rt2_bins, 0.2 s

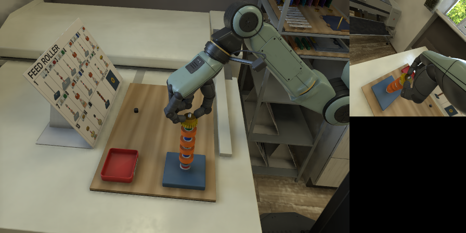R 579 2 216, 0 0 -100, 94 33 0, 11, tips 21 34 129, 24 76 130, 8 52 84, -14 48 74. Base. Camera 660 532 663, -7 -77 -64, -100 6 3

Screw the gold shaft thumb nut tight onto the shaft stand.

0 128 128 128 128 128 79 255 128 128 128 128 128 128 128 128 126 128 129 126 128 128 128
